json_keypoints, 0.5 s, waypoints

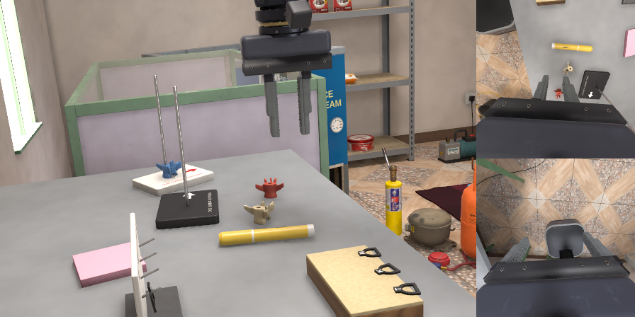R 438 81 131, 0 0 -100, 0 -100 0, 110. L 485 492 136, -1 0 -100, 29 96 0, 28. Camera -180 788 294, 92 -30 -26, -34 -94 -8
{"right": {"points": [438.6, 81.1, 250.9, 438.5, 145.9, 130.8, 438.4, 15.9, 131.1]}, "left": {"points": [485.9, 491.8, 256.0, 492.2, 514.9, 136.0, 477.9, 468.7, 136.0]}}

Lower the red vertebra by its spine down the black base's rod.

{"right": {"points": [438.5, 81.1, 250.9, 438.4, 146.0, 130.9, 438.3, 16.0, 131.0]}, "left": {"points": [640.2, 453.7, 226.4, 650.7, 474.9, 106.3, 629.6, 431.4, 106.5]}}
